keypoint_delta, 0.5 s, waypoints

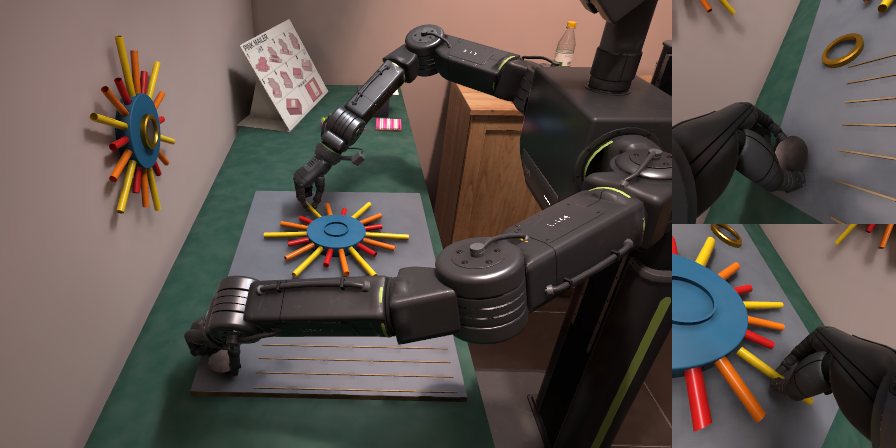R -59 602 998, 0 100 0, -90 0 -44, 0, tips 13 30 105, 13 48 105, 5 37 56, -8 35 50, -18 34 45. L -176 606 539, 0 100 0, 69 0 -72, 29, tips 11 -9 104, 12 -65 105, 5 -37 56, -9 -35 49, -18 -34 45. Base. Camera 635, 0 55 84, 100 0 0

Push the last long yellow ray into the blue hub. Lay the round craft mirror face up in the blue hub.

R505499490504501503496501499t500505498i501494498m500500501r500500500l500499501 L500500500489500510510500489t501493500i501506499m500500501r500500500l500500500 B500500500
